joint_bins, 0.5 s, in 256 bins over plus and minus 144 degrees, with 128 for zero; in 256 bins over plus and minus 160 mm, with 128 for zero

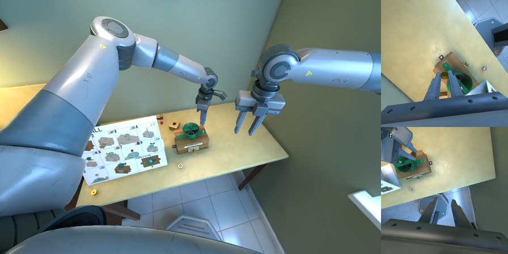R joints 102 37 -92 123 -79 89 -94, 488 -141 321, 0 0 -100, 0 -100 0, 44. L joints 105 10 -124 85 -70 61 146, 647 29 185, 0 0 -100, -99 15 0, 23. Torso joints 809. Base. Camera 134 12 711, 65 11 -75, 17 -99 0

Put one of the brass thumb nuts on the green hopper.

128 128 128 128 128 128 128 88 127 127 127 127 128 127 133 27 128 128 128 128
